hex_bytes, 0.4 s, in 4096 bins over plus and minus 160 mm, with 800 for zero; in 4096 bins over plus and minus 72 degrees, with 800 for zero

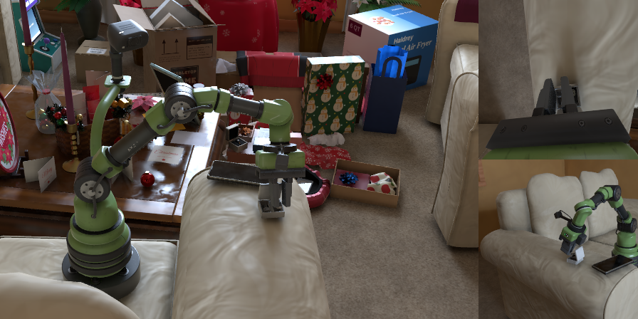R 124 789 1071, 6 90 -42, -99 0 -15, 13. Camera 840, 3 54 84, 100 -5 0

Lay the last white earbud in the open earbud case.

7EA7FB8198027FC800E71
